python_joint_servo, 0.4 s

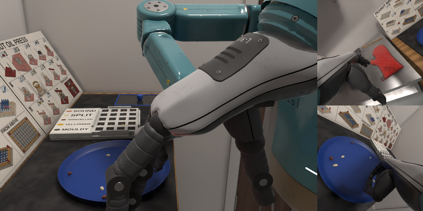R joints 102 14 -115 113 72 -105 164, 422 -128 31, 2 -5 -100, 46 -89 5, 0, tips 18 37 106, 19 53 108, 6 44 65. L joints 78 56 -41 132 66 -106 60, 446 244 237, 0 0 -100, -100 0 0, 96, tips 15 12 123, 21 -106 124, 4 -106 125. Torso joints 280. Base. Camera 517 422 391, -20 -92 -35, -98 21 0
right.servo_j([1.778, 0.244, -2.007, 1.978, 1.253, -1.832, 2.857])
right.gripper.move(0.000)
right.move_thumb(0.018, 0.037, 0.106)
right.move_index(0.019, 0.053, 0.108)
right.move_middle(0.006, 0.044, 0.065)
left.servo_j([1.355, 0.974, -0.716, 2.308, 1.151, -1.851, 1.042])
left.gripper.move(0.096)
left.move_thumb(0.015, 0.012, 0.123)
left.move_index(0.021, -0.106, 0.124)
left.move_middle(0.004, -0.106, 0.125)
torso.move(0.280)
base.move(0.000, 0.000, 0.000)

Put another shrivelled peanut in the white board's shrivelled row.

right.servo_j([1.799, 0.279, -2.003, 1.987, 1.252, -1.828, 2.824])
right.move_thumb(0.019, 0.040, 0.104)
right.move_index(0.020, 0.050, 0.106)
